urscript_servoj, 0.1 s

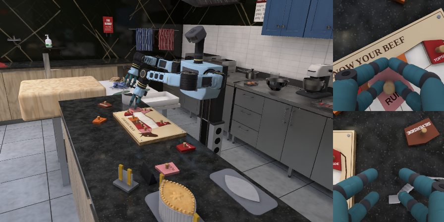R joints 94 87 -78 127 -96 84 -49, 448 -332 182, 42 1 -91, 0 -100 0, 27, tips 19 -22 131, 19 22 131, -19 22 131, -19 -22 131. L joints 97 21 -94 94 -101 71 -42, 533 -18 125, 35 -19 -92, -47 -88 0, 0, tips 19 6 130, 19 -7 130, -19 -12 131, -19 14 131. Torso joints 785. Base. Camera 1043 1321 612, -46 -82 -34, -88 48 3
servoj([1.6374, 1.5134, -1.3550, 2.2245, -1.6772, 1.4590, -0.8590]) # right
rq_move(193) # right
set_thumb([0.019, -0.022, 0.131]) # right
set_index([0.019, 0.022, 0.131]) # right
set_middle([-0.019, 0.022, 0.131]) # right
set_ring([-0.019, -0.022, 0.131]) # right
servoj([1.6960, 0.3641, -1.6394, 1.6384, -1.7589, 1.2467, -0.7374]) # left
rq_move(255) # left
set_thumb([0.019, 0.006, 0.130]) # left
set_index([0.019, -0.007, 0.130]) # left
set_middle([-0.019, -0.012, 0.131]) # left
set_ring([-0.019, 0.014, 0.131]) # left
set_torso([0.785])
set_base([0.000, 0.000, 0.0000])

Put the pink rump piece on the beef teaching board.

servoj([1.6374, 1.5141, -1.3549, 2.2248, -1.6761, 1.4577, -0.8594]) # right
set_ring([-0.019, -0.021, 0.131]) # right
servoj([1.6521, 0.1633, -1.6333, 1.4374, -1.7530, 1.1937, -0.8739]) # left
set_thumb([0.019, 0.004, 0.130]) # left
set_index([0.019, -0.003, 0.129]) # left
set_middle([-0.019, -0.005, 0.129]) # left
set_ring([-0.019, 0.008, 0.129]) # left
